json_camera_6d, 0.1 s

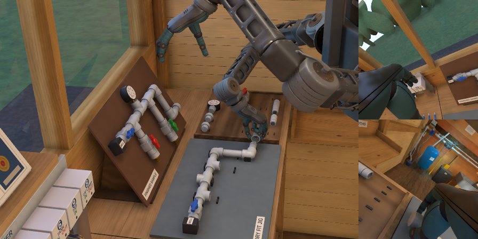R 284 63 2075, 5 88 47, 97 6 -22, 16, tips 15 25 124, 15 69 125, 7 45 63, -10 43 56. L 11 -176 1494, 5 88 47, 99 -9 6, 96, tips 15 12 123, 21 -106 124, 4 -106 125, -13 -107 122. Base. Camera 1107, -5 -88 -47
{"right": {"position": [0.284, 0.063, 2.075], "rotation": [0.222, -0.473, 0.852, 0.974, 0.062, -0.219], "gripper": 0.016, "thumb": [0.015, 0.025, 0.124], "index": [0.015, 0.069, 0.125], "middle": [0.007, 0.045, 0.063], "ring": [-0.010, 0.043, 0.056]}, "left": {"position": [0.011, -0.176, 1.494], "rotation": [-0.098, -0.468, 0.878, 0.994, -0.091, 0.062], "gripper": 0.096, "thumb": [0.015, 0.012, 0.123], "index": [0.021, -0.106, 0.124], "middle": [0.004, -0.106, 0.125], "ring": [-0.013, -0.107, 0.122]}, "base": [0.000, 0.000, 0.000]}

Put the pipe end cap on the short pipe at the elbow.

{"right": {"position": [0.278, 0.070, 2.078], "rotation": [0.218, -0.473, 0.853, 0.975, 0.061, -0.215], "gripper": 0.001, "thumb": [0.016, 0.042, 0.120], "index": [0.017, 0.053, 0.121], "middle": [0.007, 0.045, 0.063], "ring": [-0.010, 0.042, 0.057]}, "left": {"position": [0.011, -0.176, 1.494], "rotation": [-0.098, -0.468, 0.878, 0.994, -0.091, 0.062], "gripper": 0.096, "thumb": [0.015, 0.012, 0.123], "index": [0.021, -0.106, 0.124], "middle": [0.004, -0.106, 0.125], "ring": [-0.013, -0.107, 0.122]}, "base": [0.000, 0.000, 0.000]}
